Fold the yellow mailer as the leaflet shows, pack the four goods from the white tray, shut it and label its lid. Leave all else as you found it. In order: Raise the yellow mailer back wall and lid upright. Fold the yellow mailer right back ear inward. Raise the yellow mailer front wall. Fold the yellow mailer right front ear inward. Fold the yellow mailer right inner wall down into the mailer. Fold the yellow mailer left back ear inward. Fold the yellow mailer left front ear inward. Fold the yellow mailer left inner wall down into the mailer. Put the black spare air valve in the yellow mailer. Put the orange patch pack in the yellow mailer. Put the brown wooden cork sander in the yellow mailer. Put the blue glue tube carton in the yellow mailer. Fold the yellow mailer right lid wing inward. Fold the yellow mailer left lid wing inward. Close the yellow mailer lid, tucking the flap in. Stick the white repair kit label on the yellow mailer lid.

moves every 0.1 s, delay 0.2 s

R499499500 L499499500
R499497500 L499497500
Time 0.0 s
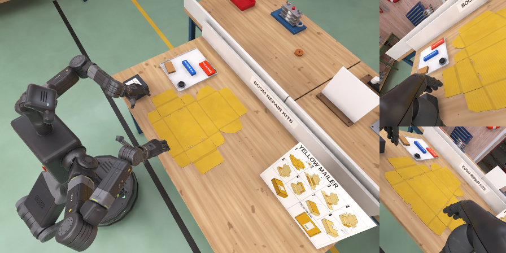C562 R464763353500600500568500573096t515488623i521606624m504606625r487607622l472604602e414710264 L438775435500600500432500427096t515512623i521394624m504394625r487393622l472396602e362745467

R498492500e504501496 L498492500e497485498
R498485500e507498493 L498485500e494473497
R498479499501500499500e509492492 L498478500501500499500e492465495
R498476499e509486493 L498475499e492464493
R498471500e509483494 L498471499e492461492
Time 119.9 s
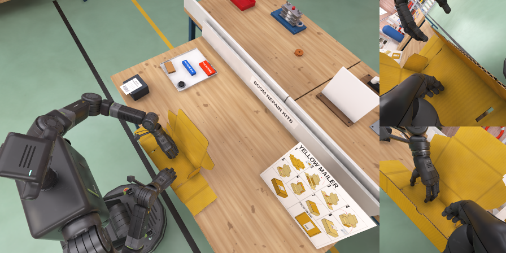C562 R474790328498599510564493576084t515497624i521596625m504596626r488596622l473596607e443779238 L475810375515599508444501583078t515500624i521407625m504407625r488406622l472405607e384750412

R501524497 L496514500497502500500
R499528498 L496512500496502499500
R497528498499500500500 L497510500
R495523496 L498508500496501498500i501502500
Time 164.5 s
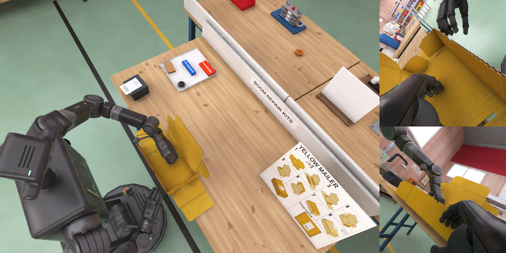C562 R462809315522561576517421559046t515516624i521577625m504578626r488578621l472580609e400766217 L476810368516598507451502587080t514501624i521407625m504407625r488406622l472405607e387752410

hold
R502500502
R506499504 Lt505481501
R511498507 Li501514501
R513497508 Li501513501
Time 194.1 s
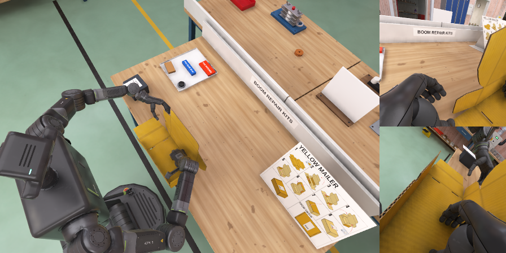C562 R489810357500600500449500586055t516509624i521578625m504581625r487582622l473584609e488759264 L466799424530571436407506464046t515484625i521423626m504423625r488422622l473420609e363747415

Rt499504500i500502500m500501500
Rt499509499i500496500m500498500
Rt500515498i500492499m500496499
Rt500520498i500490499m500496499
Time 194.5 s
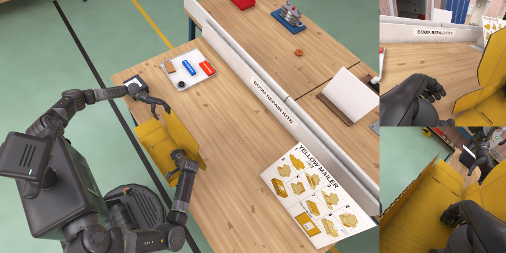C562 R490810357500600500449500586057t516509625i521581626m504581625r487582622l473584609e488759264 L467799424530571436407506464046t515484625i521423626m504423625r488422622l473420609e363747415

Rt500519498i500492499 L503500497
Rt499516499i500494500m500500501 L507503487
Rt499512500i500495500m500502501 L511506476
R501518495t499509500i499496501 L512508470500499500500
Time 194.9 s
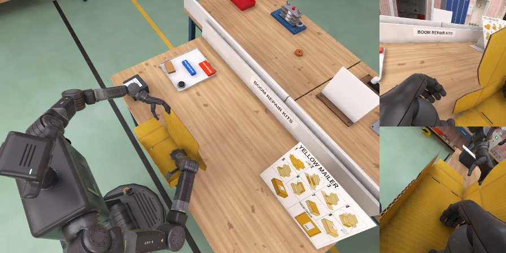C562 R490810357500600500449500586055t516509624i521581625m504577624r487582622l473584609e487759264 L467799423530571436407506463046t515484625i521423626m504423625r488422622l473420609e363747415

Rt499508500i499497500m500503500 L510507472500497501500
Rt499506500i499498500 L506505478499494502500
Rt499506500i500499500 L502503484499490503500
Rt499505500 L498502489498486504500
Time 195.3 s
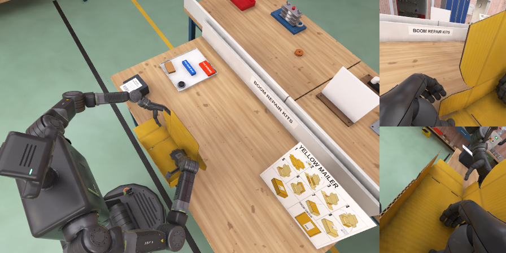C562 R490810357500600500449500586056t516508624i521581625m504579625r487582622l473584609e487759264 L471802412531571437408506461046t515484625i521423626m504423625r488422622l473420609e362749414

Rt499507500i500498500 L494500491498485504500e487477513
Rt499508500 L487498490500489503500
L481497485501494503500
L480498478502498503500
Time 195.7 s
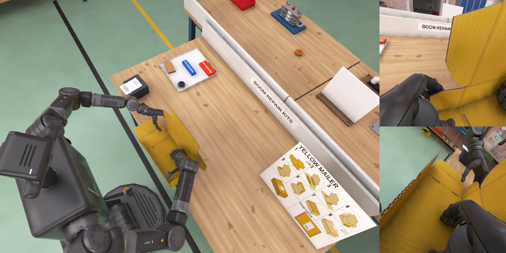C562 R490810357500600500449500586057t516508624i521581625m504579625r487582622l473584609e487759264 L469802408539571442416501445046t515484625i521423626m504423625r488422622l473420609e357741418

L483498476503499503500
L491499483
Li500504499
hold
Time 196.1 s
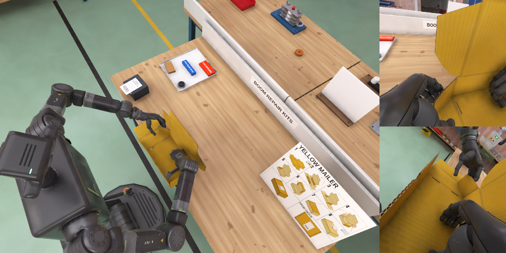C562 R490810357500600500449500586057t516508624i521581625m504579624r487582622l473584609e487759264 L461801400538575446418500442047t515484625i521420626m504423625r488422622l473420609e349741416

Li500504499
Li501504500
L502501492501500501500
L502501480503500502500
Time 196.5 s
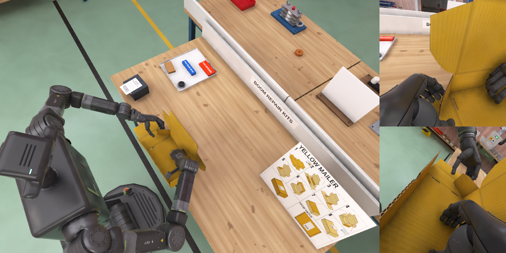C562 R490810357500600500449500586057t516508624i521581625m504579624r487582622l473584609e487759264 L461801399538575446418500442046t515484625i521422625m504423625r488422622l473420609e349741416

L505500471504500502500i500503500
L511500470504500502500
L517501474505500498500
L523503479506500493500
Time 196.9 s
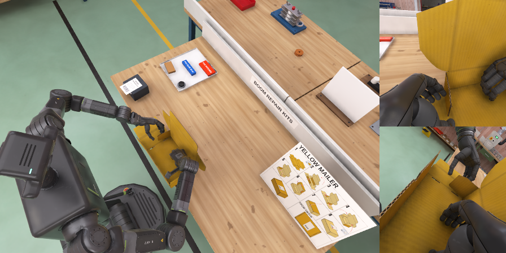C562 R490810357500600500449500586057t516508624i521581625m504579624r487582622l473584609e487759264 L462802392537578449419500442045t515484625i521424625m504423625r488422622l473420609e349749410

L526504486508500489500i500499500
L529505491509500487500
L524504495507500490500i500498500
L514502498504501495500i500498500
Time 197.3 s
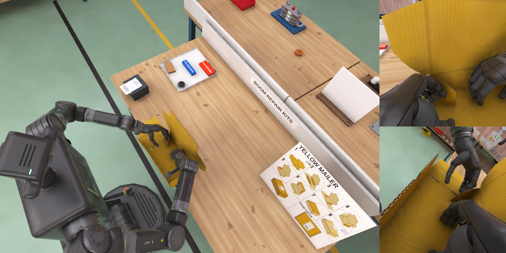C562 R490810357500600500449500586057t516508624i521581625m504579624r487582622l473584609e487759264 L470802385543578455419511442044t515484625i521426625m504423625r488422622l473420609e352758403

Lm500498500
Lm501497501
Lm501496501
Lm501496500
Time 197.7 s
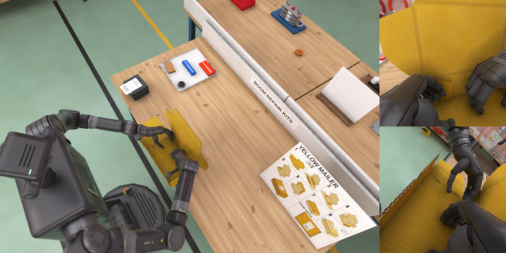C562 R490810357501600500450500586057t516508624i521581624m504579624r487582622l473584609e487759264 L475804384550577460421523443045t515484625i521423625m504425625r488422622l473420609e355763397

Lm501496500
hold
Lm501495500
hold
hold
Lm500495500
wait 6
Lm501495500
L501499503499501502500
L490498508498502507500
L477497515497504512500
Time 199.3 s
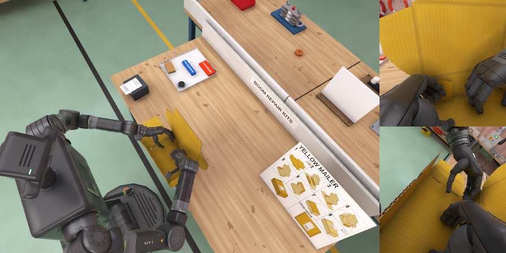C562 R490810357501600500450500587057t516509624i521581625m504580624r487582622l473584609e487759264 L475804384550577460421522443046t515484625i521423625m504422625r488422622l473420609e355763398

L466498521496504515500m500498500
L460499524496504514500m499501500
L457499527497503510500m499504500
L456500528498502507500
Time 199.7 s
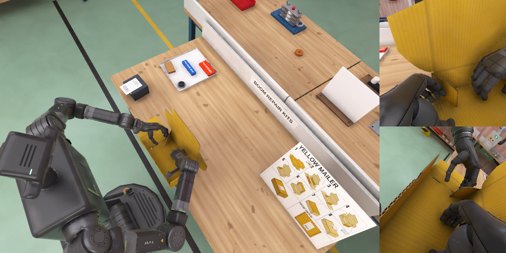C562 R490810357501600500450500586057t517509624i521581624m504580624r487582622l473584609e488759264 L462803390535582454416506447048t515484625i521423625m505418625r488422622l473420609e349748411

L455500526
L455500519m500501500
L454500506
L456500494
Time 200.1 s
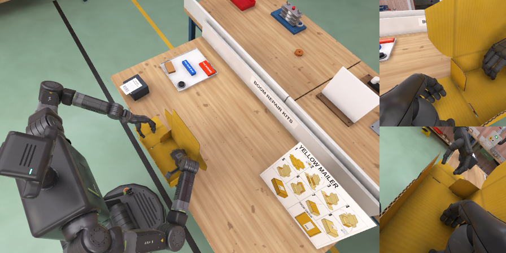C562 R490810357501600500450500586057t517509624i521581624m504580624r487582622l473584609e488759264 L443803400529583452415500448046t515484625i521423625m504422625r488422622l473420609e339730417

L462500484e475478494
L468500481e479485492
L472500478e478490489
L476501475e475498484
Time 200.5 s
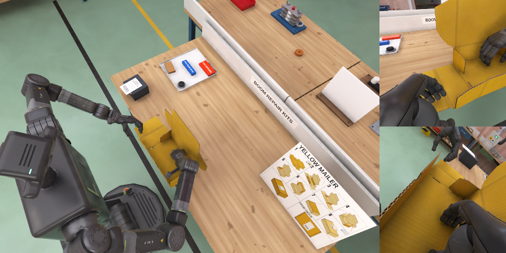C562 R490810357501600500450500586057t517509624i521581624m504580624r487582622l473584609e488759264 L427803395529583452415500448046t515484625i521423625m504422625r488422622l473420609e328720415

L481501471
L495500469
L511500471
L523500479
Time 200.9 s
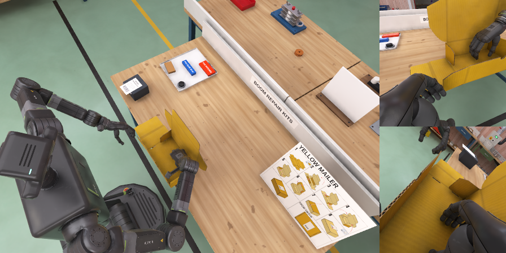C562 R490810357501600500450500586057t516509624i521581624m504580624r487582622l473584609e488759264 L419803384529583452415500448046t515484625i521423625m504422625r488422622l473420609e320722408

L527500489
L529500502
L532500512
L535500516
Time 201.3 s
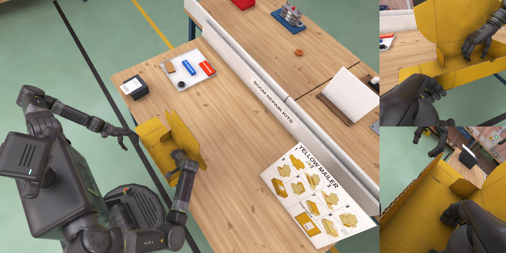C562 R490810357501600500450500586057t516509624i521581624m504580624r487582622l473584609e488759264 L429803379529583452415500448046t515484625i521423625m504423625r488422622l473420609e325732408

L534500514
L524500509
L512499504
hold
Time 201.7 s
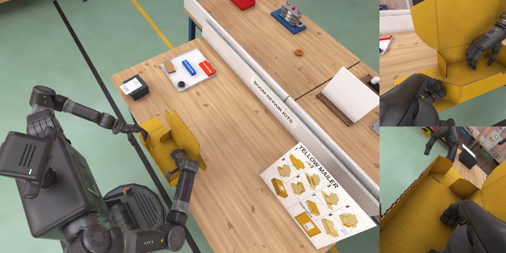C562 R490810357501600500450500586057t517509624i521581624m504580624r487582622l473584609e488759264 L440803385529583452415500448045t515484625i521425625m504423625r488422622l473420609e334737411

Li500497501
hold
L507500496i500497500
L516500487500501500500i500497500
L523500478
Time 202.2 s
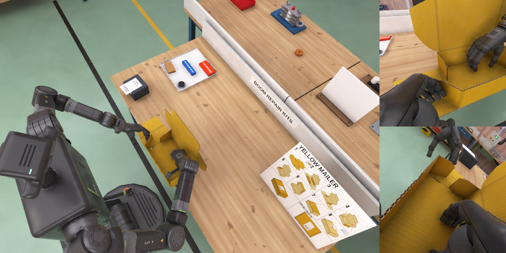C562 R490810357501600500450500586057t517509624i521581624m504580624r487582622l473584609e488759264 L441803385529583452415500448045t515484625i521424626m504423625r488422622l473420609e335738411

L522500471
L518500468e513528485
L514500467i501499500
L510500473i501500500
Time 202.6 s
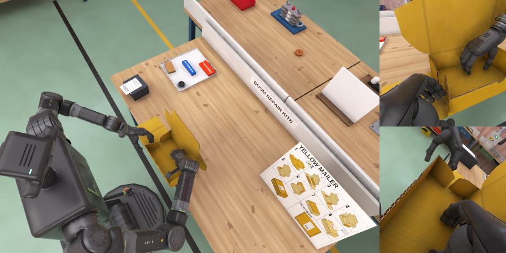C562 R490810357501600500450500586057t517509624i521581624m504580624r487582622l473584609e488759264 L448803376529583452414500449047t515484625i520421626m504423625r488422622l473420609e340749406

L505501484500501500500i501501500
Li501502500
hold
Li500503500
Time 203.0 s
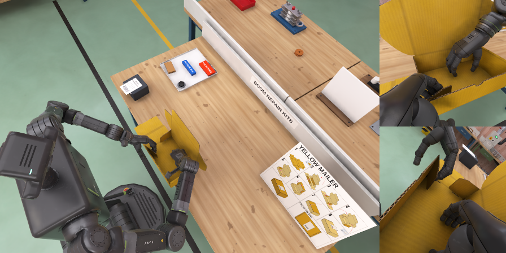C562 R490810357501600500450500586057t517509624i521581625m504580624r487582622l473584609e488759264 L451803367529583452414500449047t515484625i521420626m504423625r488422622l473420609e342754402

L502500500
hold
Li499502499
hold
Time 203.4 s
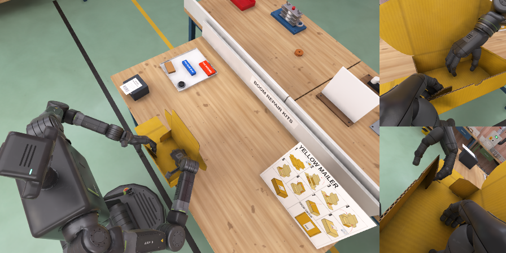C562 R490810357501600500450500586057t517509624i521581624m504580624r487582622l473584609e488759264 L451803367529583452414500449046t515484625i522422626m504423625r488422622l473420609e342754402

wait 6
Li500501501
hold
hold
L503500503
L506500509
L508500518
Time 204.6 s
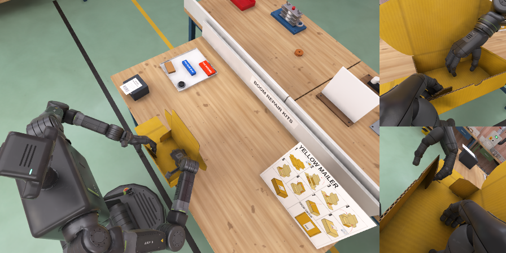C562 R490810357501600500450500586057t517509624i521581624m504580624r487582622l473584609e488759264 L451803367529583452414500449046t515484625i521423626m504423625r488422622l473420609e342754403

L506500528
L497500536i500501499
L484500541
L474501543i500499500
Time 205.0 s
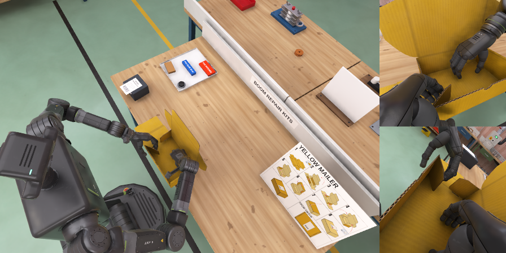C562 R490810357501600500450500586057t517509624i521581624m504580624r487582622l473584609e488759264 L453803375528583452414500449046t515484625i521423626m504423625r488422622l473420609e343748408

L470500544
L474500538
L487500521
L498500506
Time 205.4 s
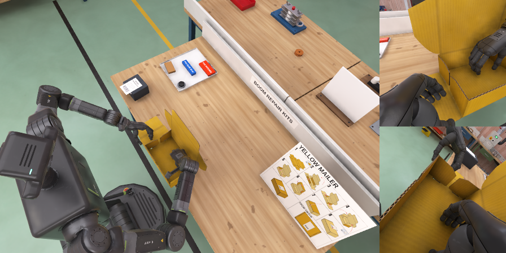C562 R490810357501600500450500586057t517509624i521581624m504580624r487582622l473584609e488759264 L442803392529583452414500449046t515484625i521423626m504423625r488422622l473420609e336731415

hold
L502500500
hold
L502500500e497504497
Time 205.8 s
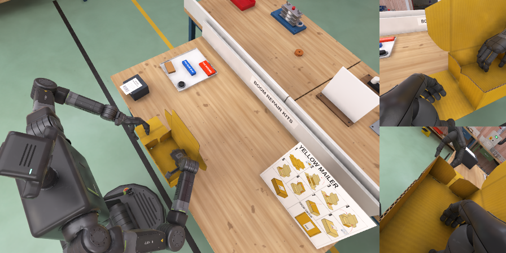C562 R490810357501600500450500586057t517509624i521581624m504580624r487582622l473584609e488759264 L440803395529583452414500449046t515484625i521423626m504423625r488422622l473420609e336729416

Le494510492
Le491516487
Le490519484
Le490521482
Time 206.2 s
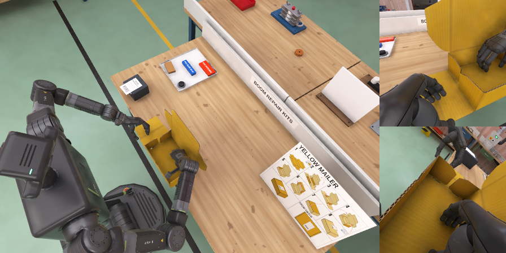C562 R490810357501600500450500586057t517509624i521581624m504580624r487582622l473584609e488759264 L440803395528583452414500449046t515484625i521423626m504423625r488422622l473420609e334732413

Le490523480
Le491526476
Le492529472
Le494531468
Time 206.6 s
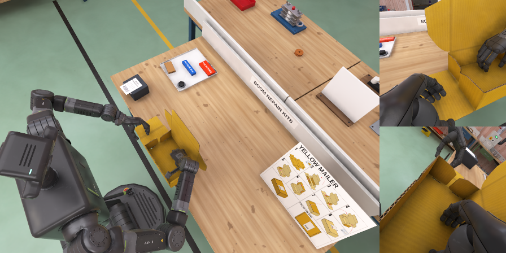C562 R490810357501600500450500586057t517509624i521581624m504580624r487582622l473584609e488759264 L440803395528583452414500449046t515484625i521423626m504423625r488422622l473420609e330742406

Le497534464
Le500535461
Le502529467
hold
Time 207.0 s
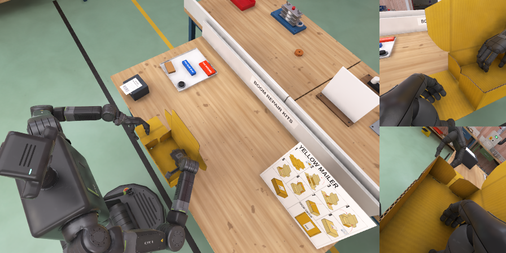C562 R490810357501600500450500586057t517509624i521581624m504580624r487582622l473584609e488759264 L440803395528583452414500449046t515484625i521423626m504423625r488422622l473420609e329755392

hold
hold
L499496504505508498500
L495492507510517496500
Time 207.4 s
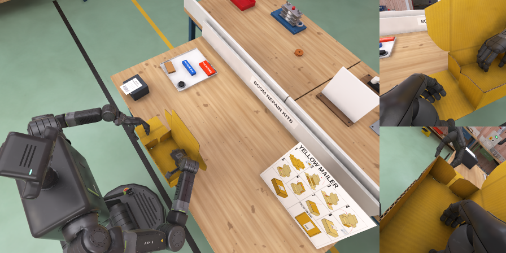C562 R490810357501600500450500586057t517509624i521581624m504580624r487582622l473584609e488759264 L440803395528583452414500449046t515484625i521423626m504423625r488422622l473420609e330758387

L493490510513522494500
L493490510513523494500e496478520
L492490509513523493500
L492491509513522493500
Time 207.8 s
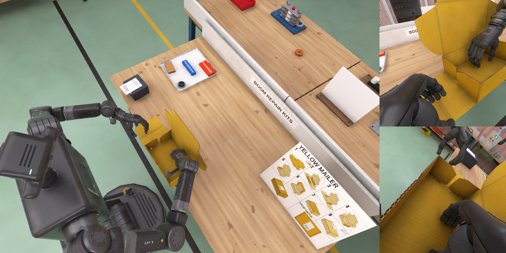C562 R490810357501600500450500586057t517509624i521581624m504580624r487582622l473584609e488759264 L436800399522588459404512475046t515484625i521423626m504423625r488422622l473420609e328750396

L490494508513519492500
L489498508512516490500
L486504507510513488500
L484508507508510485500
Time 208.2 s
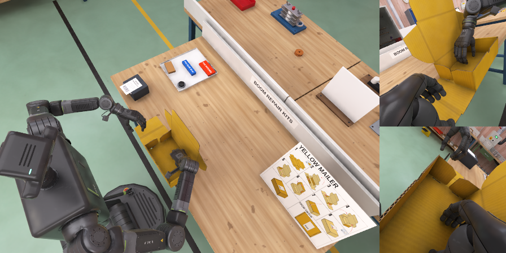C562 R490810357501600500450500586057t517509624i521581624m504580624r487582622l473584609e487759264 L432797402523592469403525504046t515484625i521423626m504423625r488422622l473420609e326746398

L481513507506507482500
L480518506505504480500
L478524505503500478500
L476527505502498476500
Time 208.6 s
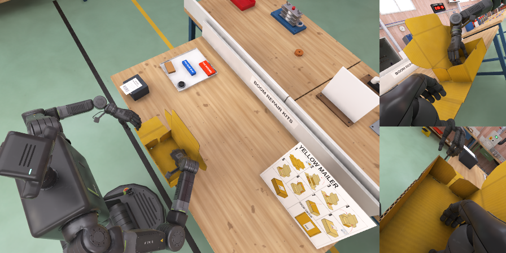C562 R490810357501600500450500586057t517509624i521581624m504580624r487582622l473584609e487759264 L424802405541587474413546517046t515484625i521423626m504423625r488422622l473420609e322754384

L475530505501497475500
L476531505501496475500
L483536503500496478500
L492540501500497482500
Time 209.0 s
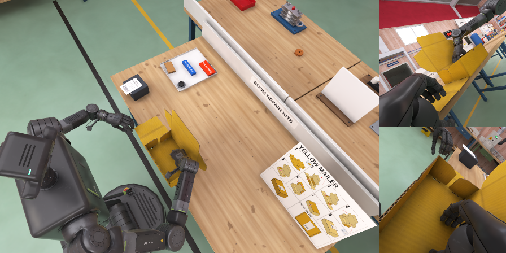C562 R490810357501600500450500586057t516509624i521581624m504580624r487582622l473584609e487759264 L415812407569569479433573515046t515484625i521423626m504423625r488422622l473420609e328766367

L509539497500499490500
L522533494
L531520493
L532509493
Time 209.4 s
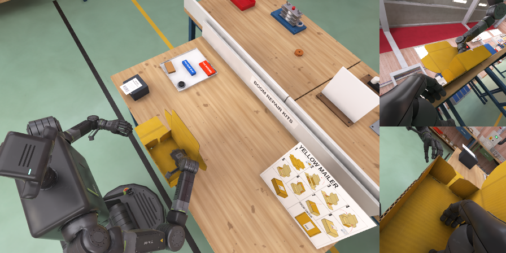C562 R490810357501600500450500586057t517509624i521581624m504580624r487582622l473584609e487759264 L416826406581555481446583513046t515484625i521423626m504423625r488422622l473420609e343774367

L522501495
hold
L502500500
hold
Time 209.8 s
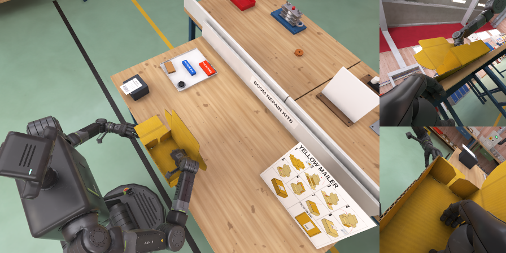C562 R490810357501600500450500586057t517509624i521581624m504580624r487582622l473584609e487759264 L425829404581556481446583513046t515484625i521423626m504423625r488422622l473420609e348776367

hold
hold
L504486502500501500500e489497500
L506473502500503500500
L507465502500505501500
